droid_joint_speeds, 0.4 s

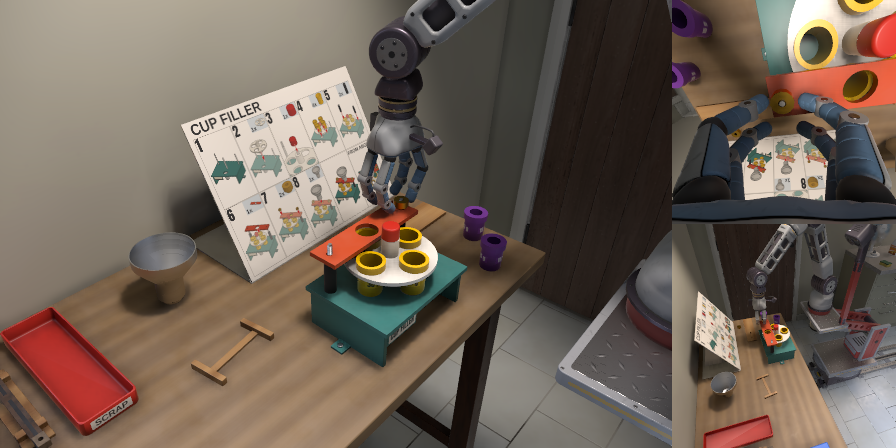R joints -19 18 115 0 46 -65, 741 150 161, 0 0 -100, 11 99 0, 31, tips 18 -24 147, 18 24 147, -18 23 146, -18 -23 147. Torso joints 374. Base. Camera 236 836 657, 57 -61 -55, -74 -68 -1

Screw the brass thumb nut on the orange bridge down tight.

[0.00, 0.00, 0.00, 0.00, -0.01, -0.05, 0.79, 0.000, 0.010, 0.000, 0.000, -0.010, 0.000, 0.000, -0.007, 0.000, 0.000, 0.009, 0.000, 0.000, 0.000, 0.000, 0.000]
